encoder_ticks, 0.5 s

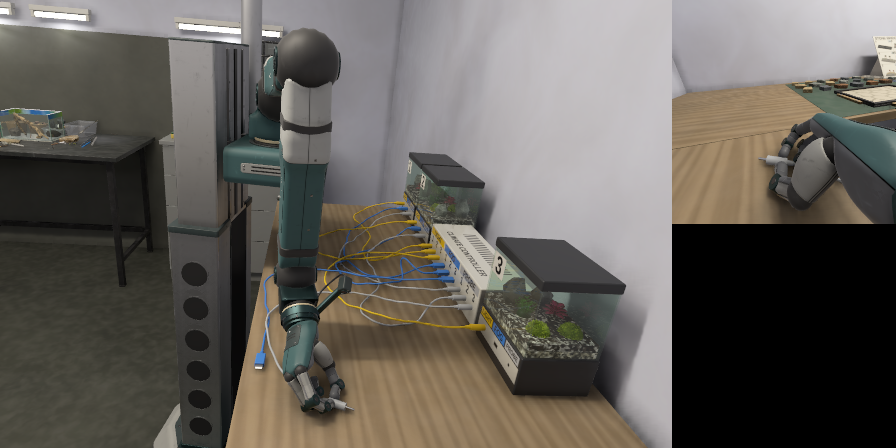R joints 71 71 117 -67 56, 263 -484 -1, 64 -33 -69, -38 -92 9, 1, tips 18 35 106, 22 56 108, 6 44 70. Torso joints 719. Base. Camera 284 -1004 491, -7 93 -35, 99 11 8
2859,2851,3376,1283,2681,1,18,35,106,22,56,108,6,44,70,719,0,0,2048

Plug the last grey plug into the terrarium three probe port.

2858,2852,3375,1283,2681,0,21,59,90,24,32,90,7,44,64,719,0,0,2048
